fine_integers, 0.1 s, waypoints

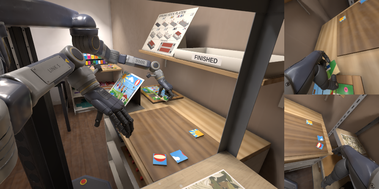R 343 -80 174, 0 0 -100, 100 0 0, 96, tips 15 -12 123, 21 106 124, 4 106 125, -13 107 122, -28 104 102. L 452 507 33, 0 0 -100, -91 42 0, 28, tips 17 -18 107, 16 -78 108, 6 -44 65, -10 -41 58, -21 -41 52. Base. Camera 535 -444 458, -23 89 -39, 97 26 1
34303,-7976,17447,-22198,-22205,33,9600,1495,-1204,12306,2112,10565,12424,394,10633,12532,-1255,10669,12163,-2815,10437,10222,45204,50704,3311,-16878,26486,-58,2782,1685,-1805,10684,1590,-7765,10766,645,-4410,6498,-987,-4144,5782,-2137,-4095,5222,0,0,0

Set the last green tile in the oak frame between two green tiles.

34322,-8057,17435,-22200,-22207,10,9600,1492,-1200,12307,2112,10562,12425,393,10631,12533,-1256,10666,12164,-2815,10434,10224,40104,54344,3307,-13780,28246,69,1304,1636,-2162,10542,1627,-7216,10605,643,-4412,6574,-1041,-4102,5845,-2067,-4074,5245,29,12,-4
